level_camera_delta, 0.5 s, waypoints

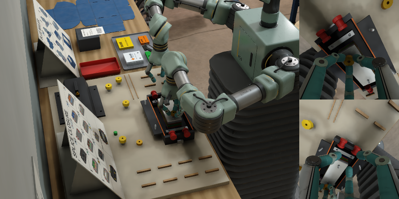R 19 1147 1577, 0 100 0, 97 0 26, 40, tips 0 -28 146, 24 14 147, -24 14 146. L 66 1184 1397, 0 100 -1, -98 0 -18, 19, tips 0 18 145, 15 -9 146, -15 -8 146. Base. Camera 1291, -2 62 78, 100 2 0

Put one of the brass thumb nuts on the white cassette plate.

R500500500500500500501t500500501i501500500m500500500 L498504501500363501485t500493497i488507494m511505495 B500500500
